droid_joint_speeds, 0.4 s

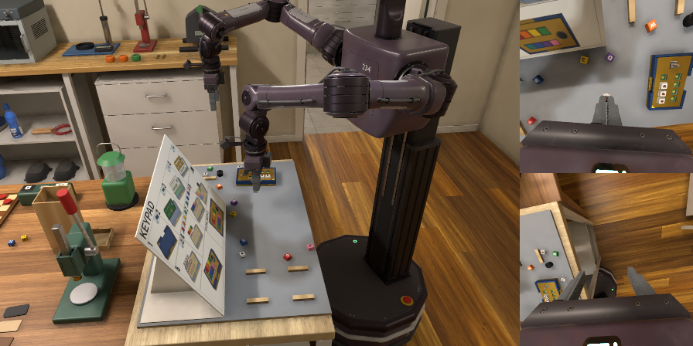R joints 135 60 -135 93 -84 20 -41, 479 -409 189, 0 0 -100, -40 -92 0, 77. L joints 105 13 -112 90 -71 15 -45, 485 21 89, 0 0 -100, -53 -85 0, 3. Torso joints 685. Base. Camera 828 955 800, -30 -78 -56, -93 37 -3

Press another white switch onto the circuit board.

[0.00, 0.00, 0.00, 0.00, 0.00, 0.00, 0.01, 0.30, -0.03, -0.67, 0.02, -0.38, 0.05, 0.13, 0.59, 1.00, 0.000, 0.000, 0.000, 0.000]
